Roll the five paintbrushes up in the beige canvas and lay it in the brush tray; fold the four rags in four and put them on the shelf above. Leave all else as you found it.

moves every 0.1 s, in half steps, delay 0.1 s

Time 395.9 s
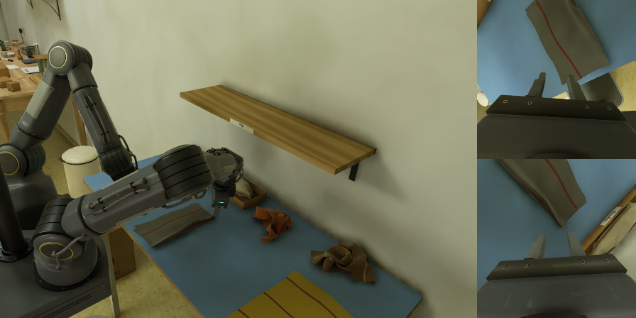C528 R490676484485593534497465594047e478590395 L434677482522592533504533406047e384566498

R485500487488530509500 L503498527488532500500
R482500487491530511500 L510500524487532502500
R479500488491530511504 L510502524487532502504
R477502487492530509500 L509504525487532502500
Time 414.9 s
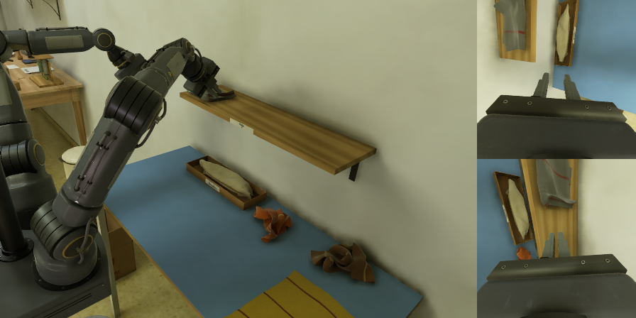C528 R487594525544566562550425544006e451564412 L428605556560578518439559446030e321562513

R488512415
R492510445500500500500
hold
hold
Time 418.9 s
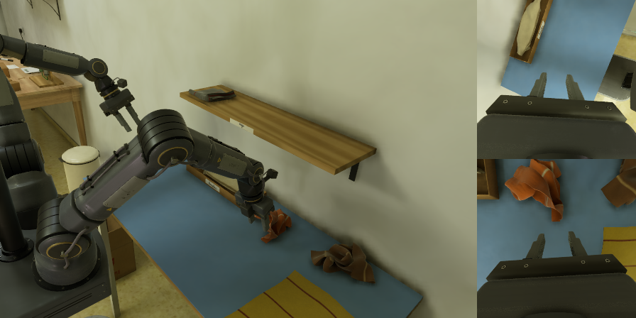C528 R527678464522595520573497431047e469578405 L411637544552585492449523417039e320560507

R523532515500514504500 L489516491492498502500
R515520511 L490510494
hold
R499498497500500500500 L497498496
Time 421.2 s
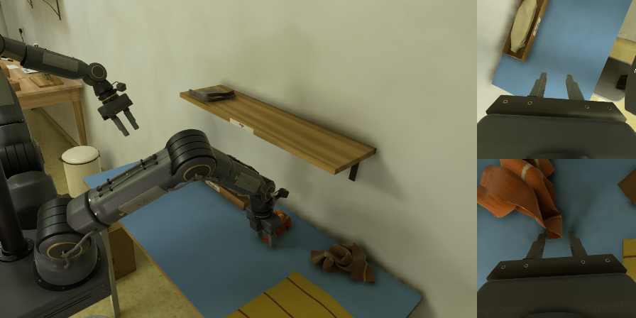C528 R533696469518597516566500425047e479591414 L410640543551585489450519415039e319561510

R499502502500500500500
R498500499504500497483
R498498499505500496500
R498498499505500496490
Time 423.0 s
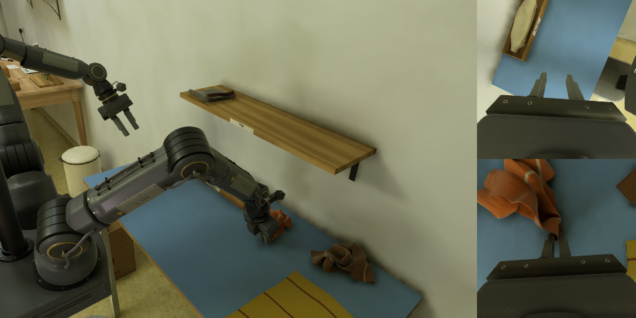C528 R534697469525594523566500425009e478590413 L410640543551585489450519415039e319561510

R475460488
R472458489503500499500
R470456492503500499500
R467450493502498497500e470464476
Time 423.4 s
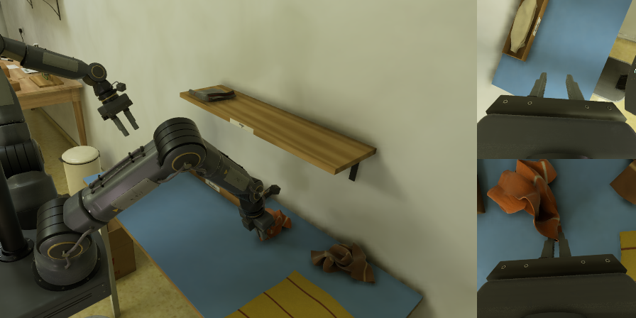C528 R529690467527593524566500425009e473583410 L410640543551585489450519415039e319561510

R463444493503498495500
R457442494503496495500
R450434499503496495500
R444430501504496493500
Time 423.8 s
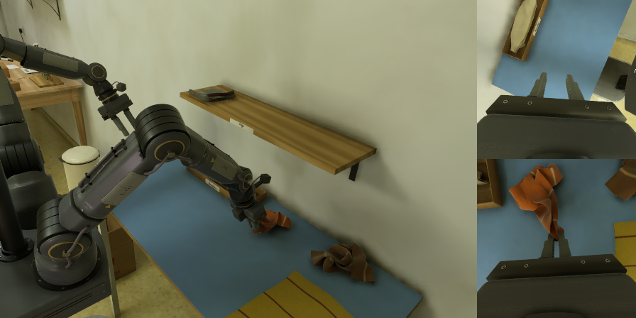C528 R523680466530592526566500425009e465574405 L410640543551585489450519415039e319561510

R441424503504496493500
R439424507503494495500
R437420510503494495500
R438420513504496493500
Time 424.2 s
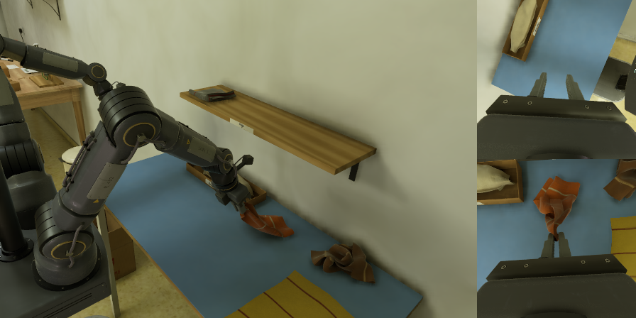C528 R509663467533589530569498428009e452564399 L410640543551585489450519415039e318561510

R443420516502496492500
R448424519502496492500
R453424522505496491500
R452422524506494490500
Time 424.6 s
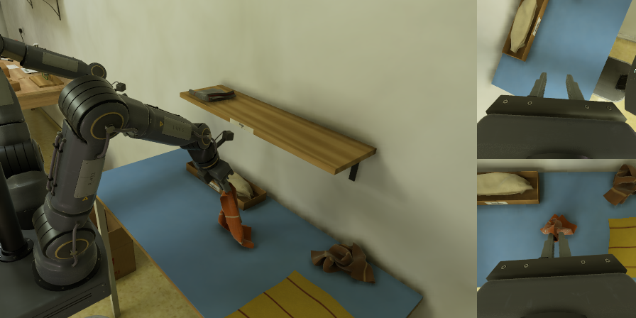C528 R497647471538587533571495430009e439559392 L410640543551585489450519415039e318561510

R449416529504494489500
R450414532504494489500
R451410534504494489500
R451412534504494489500
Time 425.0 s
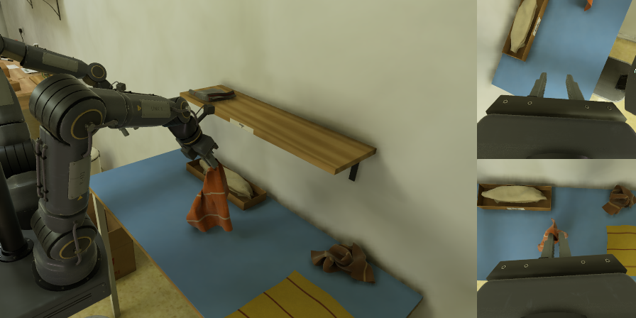C528 R487629477543582537573492433009e431557386 L410640543551585489450519415039e318561510

R451414534506496490500
R453416535507496488500
R455420535505494487500
R456424533505494487500
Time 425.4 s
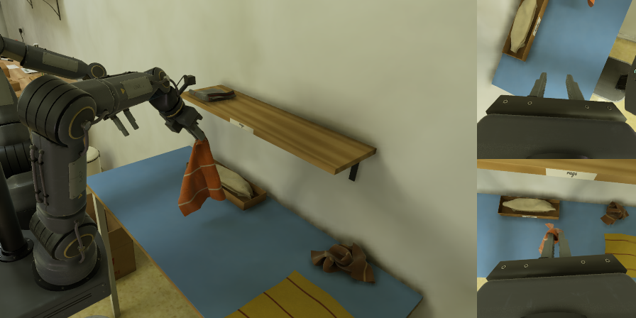C528 R477611484548577542575488435009e429557384 L410640543551585489450519415039e318561510

R463434530504494489500
R467442525504494489500
R476456519507494488500
R481466514507496488500
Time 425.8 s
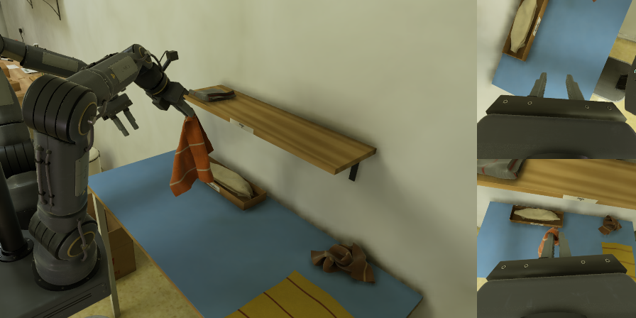C528 R470598490552572545576484437009e430557386 L410640543551585489450519415039e318561510

R485476510504498493500
R489482508502498497500
R493486505502498497500
R493488505502500497500
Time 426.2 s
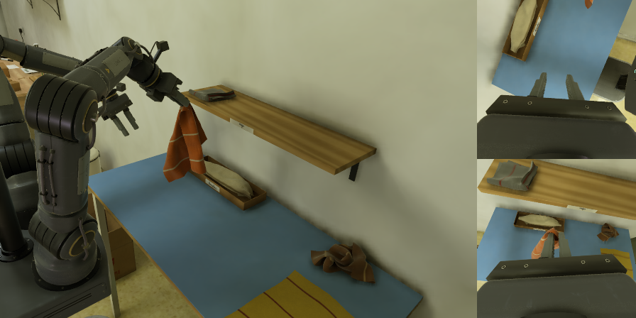C528 R466591494556567549577481439009e430557387 L410640543551585489450519415039e318561510

R494492503502500497500
R497494501504500497500
hold
R499498497
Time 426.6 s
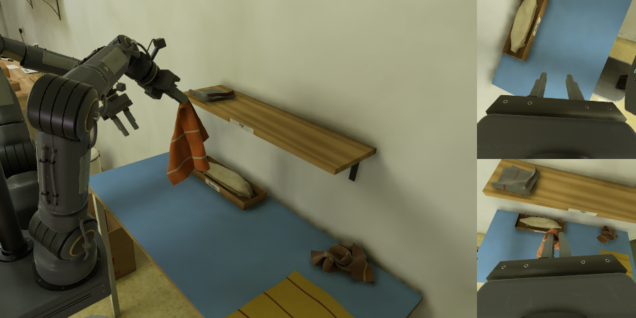C528 R465590495557564551577480439009e430557387 L410640543551585489450519415039e318561510

hold
hold
hold
hold
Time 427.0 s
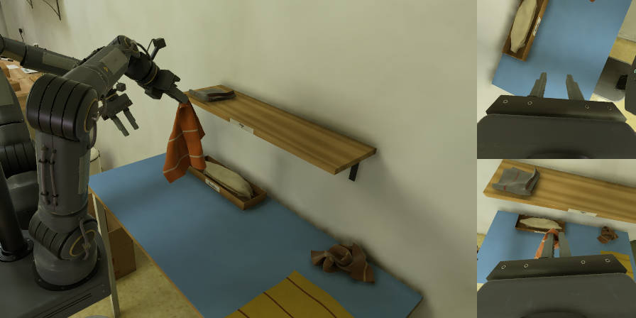C528 R465589495557564551576481439009e430557387 L410640543551585489450519415039e318561510

hold
hold
hold
hold
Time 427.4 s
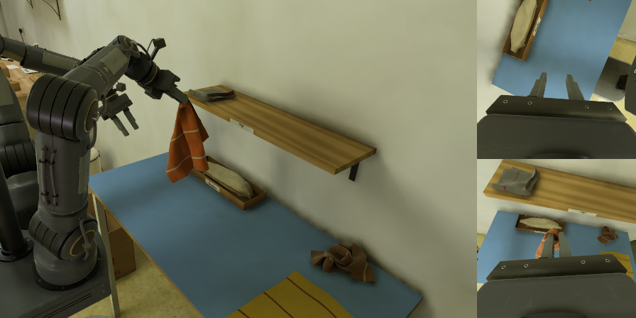C528 R465589495557564551576481439009e430557387 L410640543551585489450519415039e318561510

hold
hold
hold
hold
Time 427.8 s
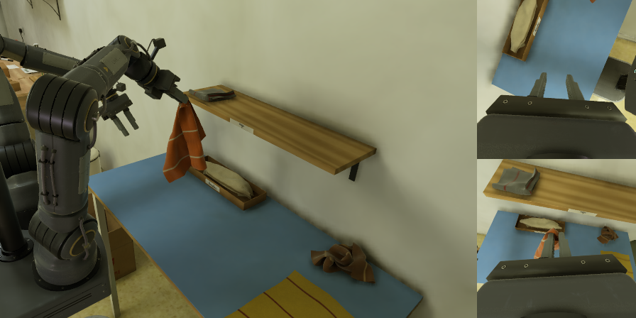C528 R465589495557564551576481439009e430557387 L410640543551585489450519415039e318561510

hold
hold
hold
hold
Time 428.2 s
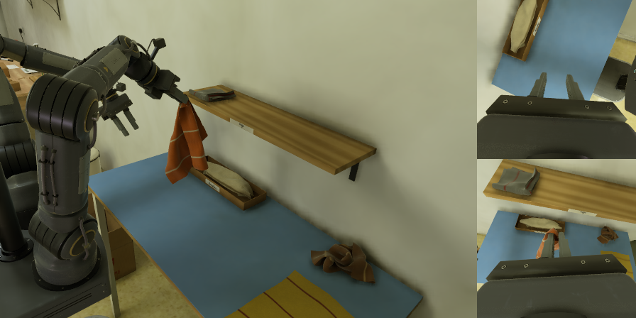C528 R465589495557564551576481439009e430557387 L410640543551585489450519415039e318561510

hold
R500502496500486500500 L508498491495502497500
R500506491500472500500 L514500483490506494500
R501506489500466500500 L518500480489508491500
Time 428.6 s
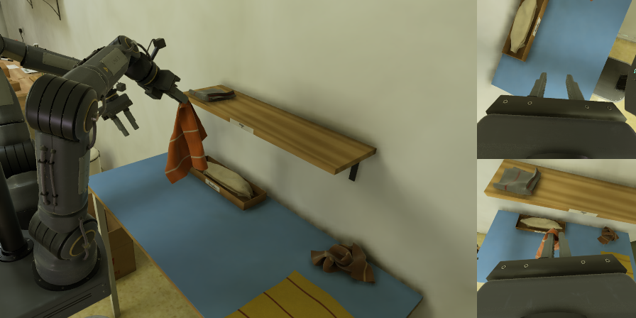C528 R465590495556564553579480441009e429557386 L410640543552585487450518415039e318562511

R500506491500466500500 L518500480489508491500
R502506492500464500500 L520500481489510491500
R500506491500466500500 L520500481488510493503
R500506491500466500500 L519500479486510492500
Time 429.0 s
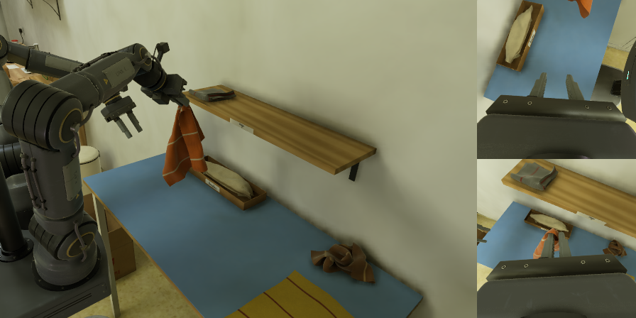C528 R466591494543564564589480460009e425558379 L414641539555581478446514417039e316567520

R500506491500466500500 L519502479487508490500
R502506492500464500500 L518502480489508491500
R502506492500464500500 L518500480488510493500
R502506492500466500500 L520498481488510493500
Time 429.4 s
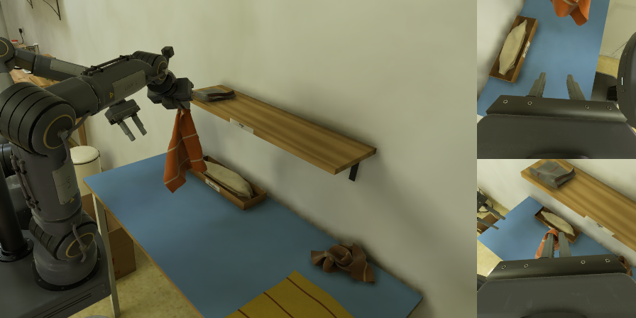C528 R466593492525564572597481483009e423558377 L418641535558574467441510420042e315573529

R500508491500466500500 L520500481489508491500
R500508491501466498500 L518500480489508491500
R500506491501466498500 L518500480489508491500
R502506492500464500500 L518500480489508491500
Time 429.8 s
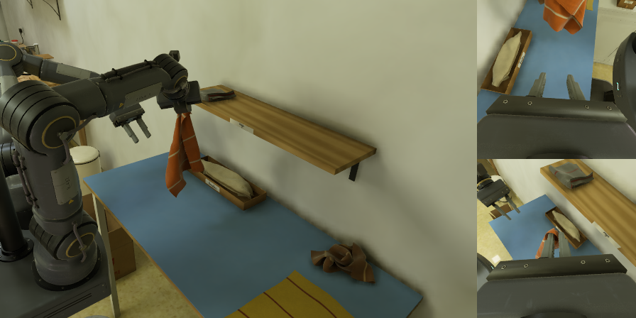C528 R467595491504564576597481511009e424558378 L423641531559567455436506424042e316579536

R502506492500464500500 L518500480488510493500
R500506491501464498500 L519500479486510492500
R500506491500466500500 L519500479487508490500
R500506491500466500500 L518500480489508491500
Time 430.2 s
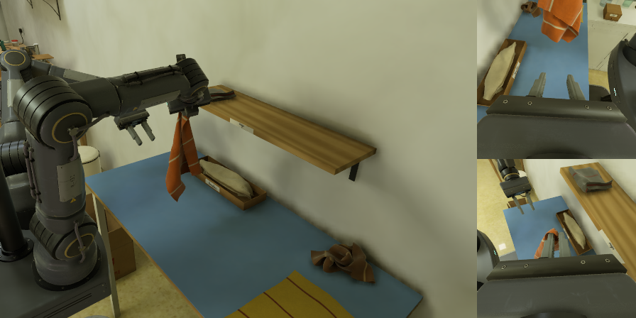C528 R467596490487564575592480533009e428557383 L427642528559560447431503427042e318586544

R502508492500466500500 L520500481489510491500
R502508492500466500500 L520500481488510493500
R501506494502468501500 L517500482488508493500
R499504493502480501500 L509500489
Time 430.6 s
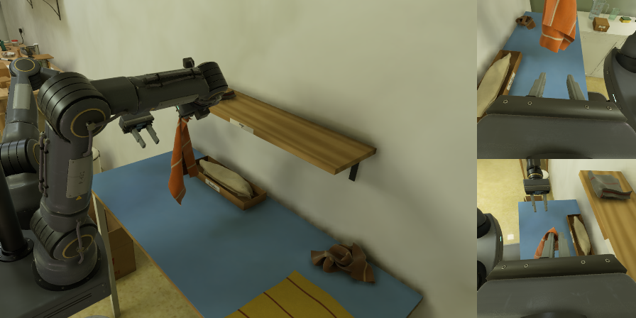C528 R468598488466564569579480558007e434558390 L432642523558550436426501433042e322594550

hold
R497498496 L497498496
L499498497
hold
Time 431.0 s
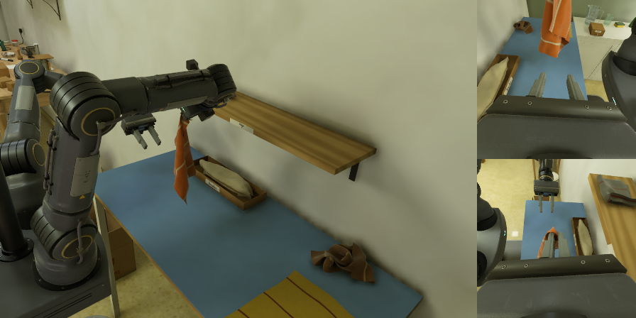C528 R468599487460564566574480564007e437558393 L433642522558547434425500434042e323597552

hold
hold
L500498500
hold
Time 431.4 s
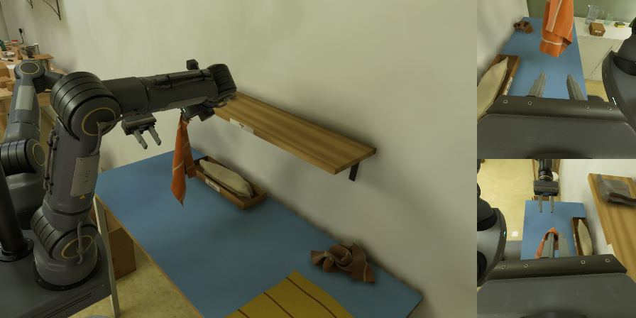C528 R468599488460564566574480564007e437558393 L433642522558547434425500434042e323597552

hold
hold
hold
hold
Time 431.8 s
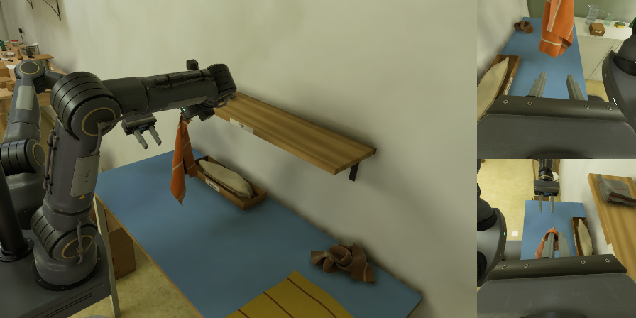C528 R468599488460564566574480564007e437558393 L433642522558547434425500434042e323597552

hold
hold
hold
hold
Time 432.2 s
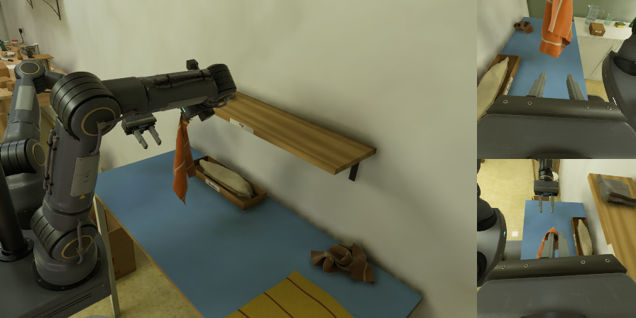C528 R468599488460564566574480564007e437558393 L433642522558547434425500434042e323597552

hold
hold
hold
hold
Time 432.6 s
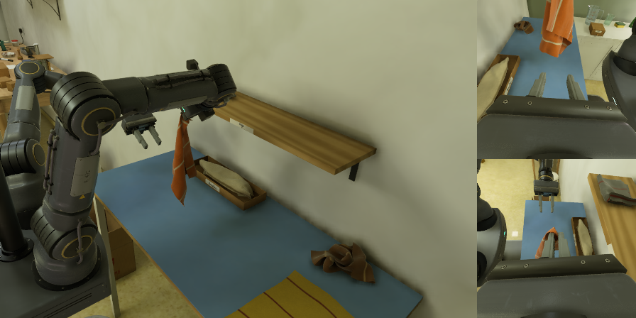C528 R468599488460564566574480564007e437558393 L433642522558547434425500434042e323597552

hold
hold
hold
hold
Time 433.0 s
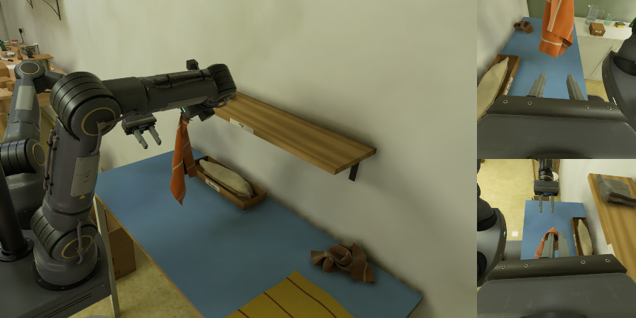C528 R468599488460564566574480564007e437558393 L433642522558547434425500434042e323597552

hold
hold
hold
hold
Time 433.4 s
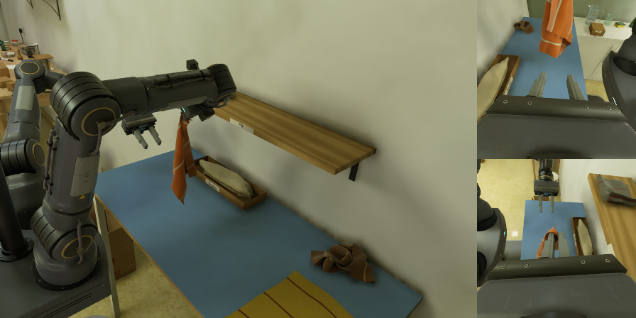C528 R468599488460564566574480564007e437558393 L433642522558547434425500434042e323597552

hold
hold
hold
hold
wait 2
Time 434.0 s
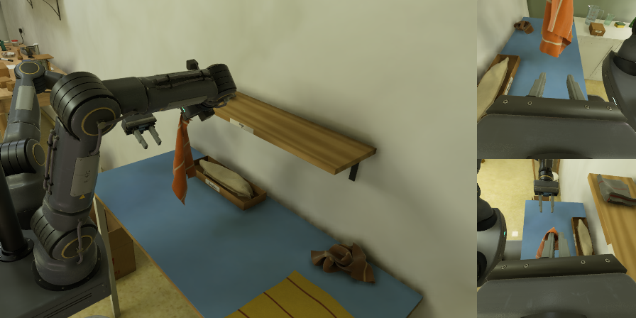C528 R468599488460564566574480564007e437558393 L433642522558547434425500434042e323597552

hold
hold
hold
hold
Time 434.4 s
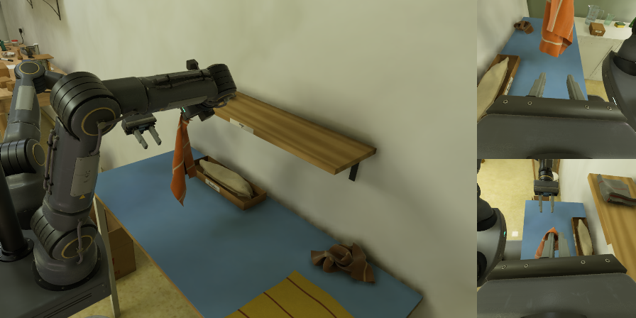C528 R468599488460564566574480564007e437558393 L433642522558547434425500434042e323597552

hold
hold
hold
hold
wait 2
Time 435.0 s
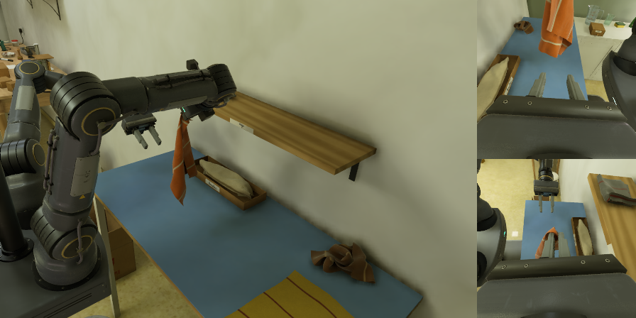C528 R468599488460564566574480564007e437558393 L433642522558547434425500434042e323597552

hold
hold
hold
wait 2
L525476489500504500500
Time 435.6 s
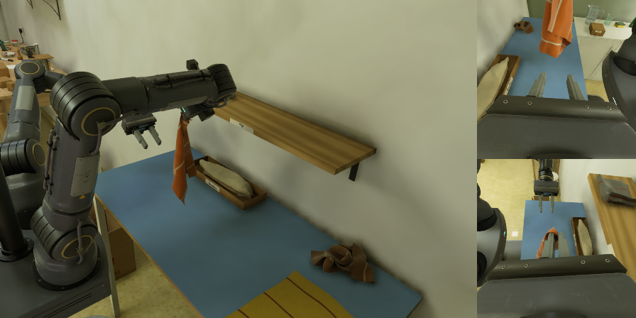C528 R468599488460564566574480564007e437558393 L433642522558547434425500434042e323597552

L548454479500506500500
L559446473500506500500
L552454477500506500500
L546460475500508500500
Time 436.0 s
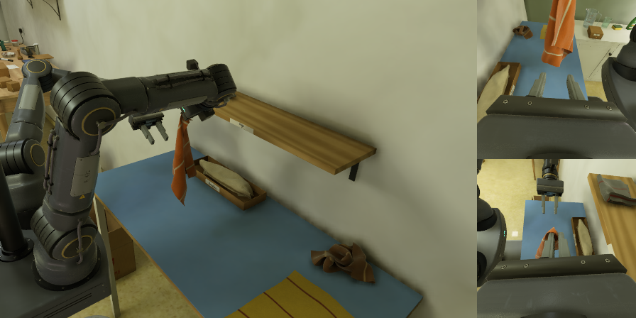C528 R468599488460564566574480564007e437558393 L441635519556547432423500436042e331595553

L543468476501508498497
L537476475501506498500
L531486474498506499500
L525492473498504499497
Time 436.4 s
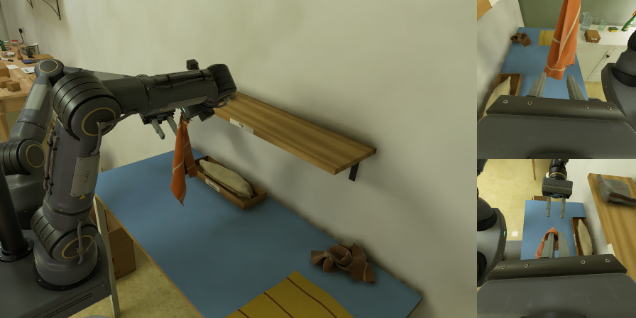C528 R468599488460564566574480564007e437558393 L451628514552547429419500441042e342594553

L522498473
L519502474500500500497
L519508474500498500497
L516512475
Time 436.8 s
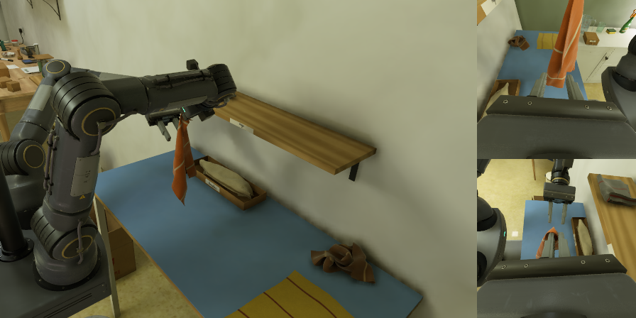C528 R468599488460564566574480564007e437558393 L456628509551547428418500443039e348594553

L513516477
L510522478
L507526479
L503516486
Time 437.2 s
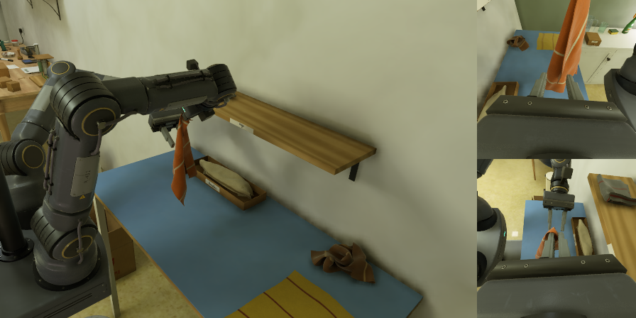C528 R468599488460564566574480564007e437558393 L460632504551547428419500442039e352595553

hold
L498500499
hold
hold
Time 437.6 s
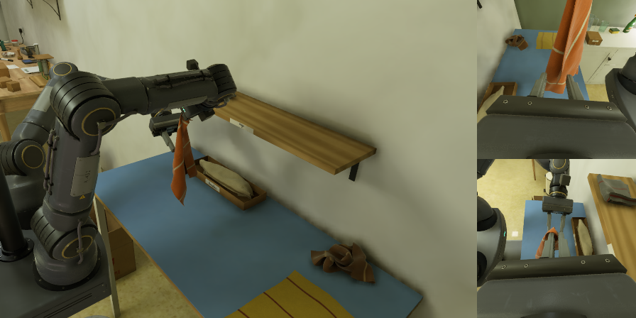C528 R468599488460564566574480564007e437558393 L460634502551547428419500442039e353596553

hold
L498498499500500500461
hold
hold
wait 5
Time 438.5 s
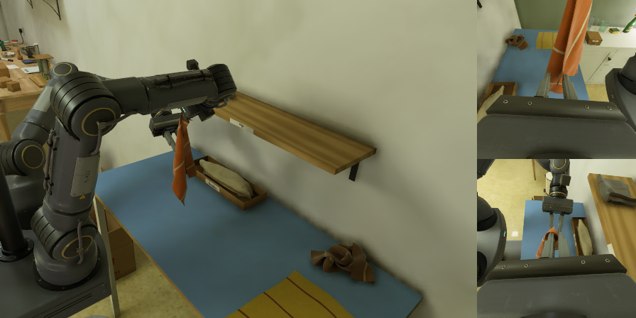C528 R468599488460564566574480564007e437558393 L460634503551547428419500442016e353596553

hold
hold
hold
hold
